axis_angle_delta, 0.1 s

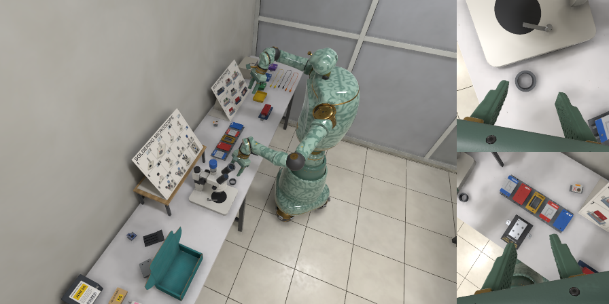R 474 -4 411, 32 18 -93, 50 -87 0, 46. L 521 402 114, 32 20 -92, 69 -72 9, 64. Base. Camera 427 1438 1443, 9 -66 -75, -99 -14 1

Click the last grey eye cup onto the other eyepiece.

right position: 0.0 0.0 0.0; rotation: 0.72 -0.24 0.65 0.1
left position: -0.1 0.1 -4.7; rotation: 0.50 0.41 -0.76 5.9
base: 0.0 0.0 0.0
